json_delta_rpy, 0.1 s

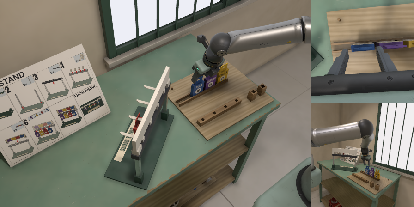R 625 -55 128, 32 -1 -95, -3 -100 0, 55. Camera 25 591 980, 53 -37 -76, -58 -82 0

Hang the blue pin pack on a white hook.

{"arm": {"position": {"x": 1.8, "y": -0.4, "z": -6.2}}}
